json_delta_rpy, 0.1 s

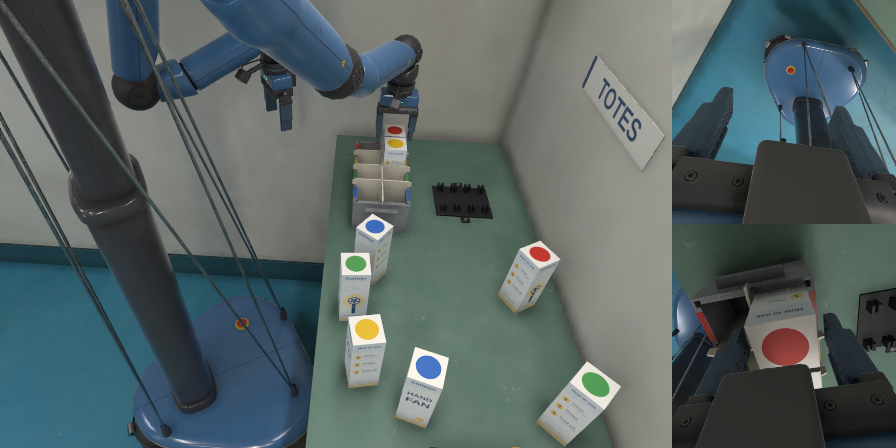R 572 86 148, 0 0 -100, 87 -50 0, 74. L 295 215 199, 0 0 -100, 0 -100 0, 94. Base. Camera -41 -747 806, 34 63 -70, 89 -45 3

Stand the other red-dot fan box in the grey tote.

{"right": {"position": {"x": -0.6, "y": -5.2, "z": 9.8}, "rotation": {"roll": 0.1, "pitch": 0.0, "yaw": -0.3}}}
